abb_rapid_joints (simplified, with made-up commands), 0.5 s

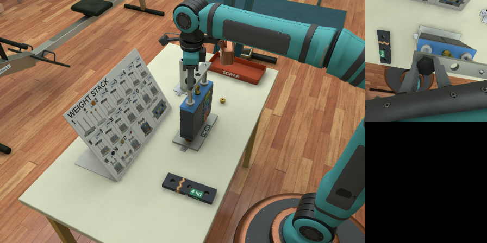R joints -39 -7 98 0 89 150, 473 329 296, 0 0 -100, 93 -36 0, 29. Base. Camera -282 629 914, 67 -24 -71, -34 -94 0
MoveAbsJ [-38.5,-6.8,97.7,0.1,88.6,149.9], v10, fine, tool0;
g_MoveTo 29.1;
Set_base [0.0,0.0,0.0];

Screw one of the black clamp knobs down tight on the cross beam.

MoveAbsJ [-38.5,-6.7,97.6,0.0,88.7,168.7], v10, fine, tool0;
g_MoveTo 19.7;
Set_base [-0.2,0.1,0.0];
